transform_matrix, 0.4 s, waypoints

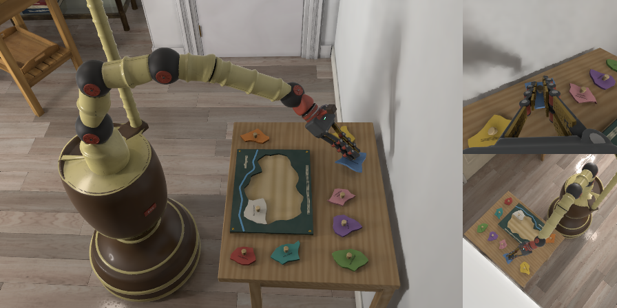R 776 485 88, 82 12 -56, 15 -99 1, 13. Camera 1145 -432 1239, -46 45 -77, 76 65 -8
matrix: 0.558 0.147 0.817 0.776 0.088 -0.989 0.118 0.485 0.825 0.006 -0.565 0.088; gripper: 0.013

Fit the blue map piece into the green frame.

matrix: 0.540 -0.278 0.794 0.738 -0.144 -0.960 -0.238 0.359 0.829 0.014 -0.559 0.091; gripper: 0.000
